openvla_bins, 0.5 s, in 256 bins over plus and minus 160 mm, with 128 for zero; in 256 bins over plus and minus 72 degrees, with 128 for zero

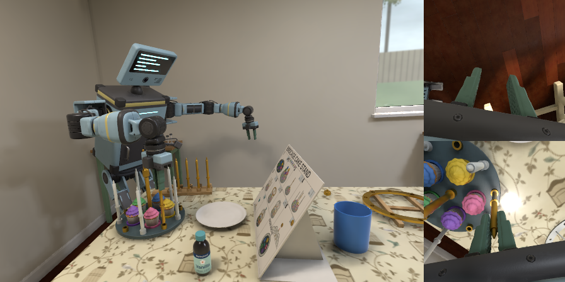R -181 157 781, 6 98 20, 76 9 -65, 10. L 303 -23 1689, 18 96 21, 77 -1 -64, 40. Base. Camera 470, -6 -98 -19

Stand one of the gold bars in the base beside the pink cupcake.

128 133 129 128 128 128 1 128 128 128 128 128 128 92 128 128 128
